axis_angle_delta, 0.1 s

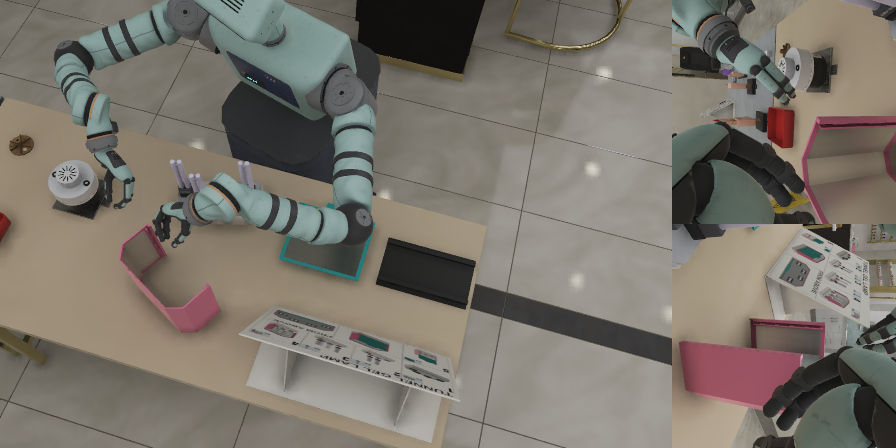R 590 -79 176, 66 5 -75, -3 100 4, 14, tips 12 26 105, 20 52 105, 5 53 105. L 609 114 243, 57 -2 -82, 6 100 1, 14, tips 13 -26 104, 20 -53 106, 6 -52 105. Base. Camera 885 669 1406, -38 -23 -90, -55 83 2

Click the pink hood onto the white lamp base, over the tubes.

right position: 1.8 3.7 1.3; rotation: -0.07 0.65 -0.76 6.9; gripper: 1.4; thumb: 0.0 0.0 0.0; index: 0.0 0.0 0.0; middle: 0.0 0.0 0.0
left position: 2.5 3.8 -1.3; rotation: 0.02 0.46 -0.89 3.4; gripper: 1.4; thumb: 0.0 0.0 0.1; index: 0.0 0.0 0.0; middle: 0.0 0.0 0.0
